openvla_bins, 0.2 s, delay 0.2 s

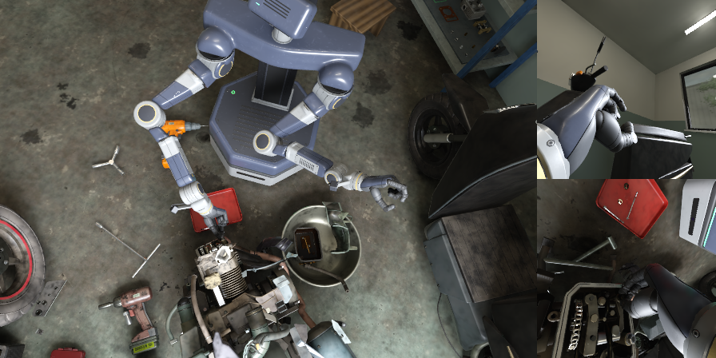R -190 220 1354, 34 93 14, 16 -21 97, 0, tips 12 39 123, 23 57 125, 6 50 124, -10 43 56, -22 42 51. L 400 82 1060, 57 77 -28, -50 59 63, 12, tips 18 -28 106, 17 -66 108, 6 -43 74, -10 -40 66, -22 -39 60. Base. Camera 1641, 11 -37 -92

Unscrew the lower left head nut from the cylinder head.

129 128 128 116 94 123 0 124 119 131 129 134 130 128 129 128 128 128 128 128 128 128 128 128 128 128 128 128 34 128 128 128 128 128 128 128 128 128 128 128 128 128 128 128 128 128 128
